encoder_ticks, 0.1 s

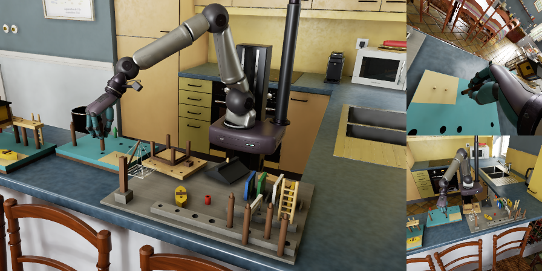R joints 28 25 -13 93 33 29 -41, 533 -316 96, 1 -2 -100, 93 -37 2, 4, tips 15 36 124, 24 53 125, 6 56 126, -10 43 56, -22 42 51. Torso joints 642. Base. Camera 1315 393 496, -85 -37 -36, -41 91 3
2370,2337,1897,3106,2422,2376,1581,4,15,36,124,24,53,125,6,56,126,-10,43,56,-22,42,51,642,0,0,2048

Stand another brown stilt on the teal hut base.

2379,2345,1908,3114,2433,2359,1566,0,14,46,121,23,50,124,6,48,122,-10,43,56,-21,41,52,642,0,0,2048
